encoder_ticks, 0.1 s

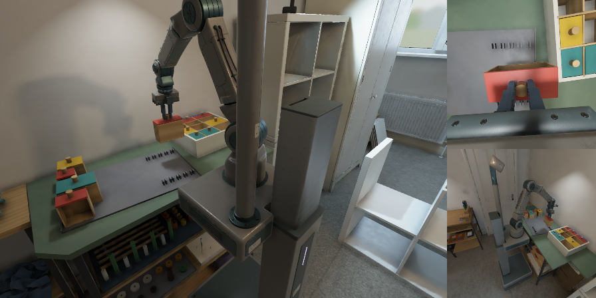R joints -17 18 -17 110 7 44 3, 543 20 256, 15 -1 -99, -11 -99 0, 19. Torso joints 611. Base. Camera -382 501 617, 65 -59 -48, -68 -74 -2
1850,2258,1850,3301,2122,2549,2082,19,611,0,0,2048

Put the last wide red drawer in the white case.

1916,2290,1822,3248,2168,2570,1962,0,611,0,0,2048
